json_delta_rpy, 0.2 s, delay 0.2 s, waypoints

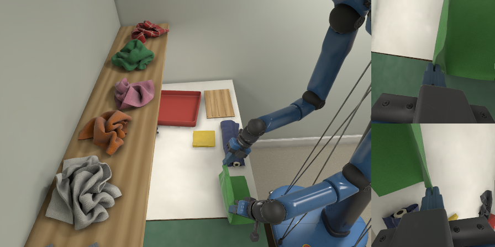R 529 -10 871, 56 14 -82, 82 0 57, 2. L 527 228 870, 50 -47 -73, -82 0 -57, 2. Base. Camera 629 779 1855, 6 -73 -68, -100 -1 -8

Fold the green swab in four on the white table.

{"right": {"position": {"x": -18.5, "y": -0.1, "z": -17.1}, "rotation": {"roll": -0.1, "pitch": -2.0, "yaw": -0.5}, "grip": 0.00}, "left": {"position": {"x": -17.1, "y": 0.5, "z": -16.8}, "rotation": {"roll": 0.0, "pitch": 0.1, "yaw": 0.0}, "grip": 0.05}, "base": {"forward": 0.6, "left": -0.1, "turn_left": 0.0}}
